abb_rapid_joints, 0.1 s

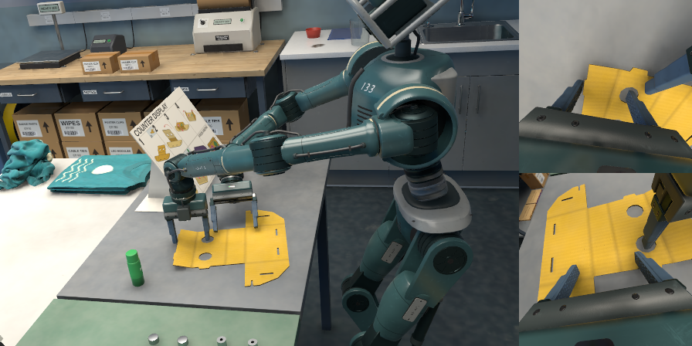R joints 64 25 -83 80 104 -49 -54, 481 41 18, -5 71 -70, 100 6 -1, 100. L joints 86 4 -112 41 104 -72 -51, 602 78 15, 0 1 -100, -100 -5 0, 78. Torso joints 426. Base. Camera 308 1268 781, 7 -89 -44, -100 -3 -9
T_ROB_R: MoveAbsJ [63.7,24.7,-83.4,79.9,103.6,-48.9,-54.3], vmax, fine, tool0;
T_ROB_R: g_MoveTo 100.5;
T_ROB_L: MoveAbsJ [85.6,3.5,-112.4,40.8,104.4,-72.2,-51.4], vmax, fine, tool0;
T_ROB_L: g_MoveTo 78.4;
Set_torso [426.4];
Set_base [0.0,0.0,0.0];

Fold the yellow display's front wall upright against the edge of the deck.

T_ROB_R: MoveAbsJ [63.0,23.7,-83.7,77.8,104.2,-50.0,-54.9], vmax, fine, tool0;
T_ROB_R: g_MoveTo 100.4;
T_ROB_L: MoveAbsJ [87.3,5.6,-112.2,45.8,104.1,-72.8,-49.2], vmax, fine, tool0;
Set_base [-0.2,0.0,0.0];
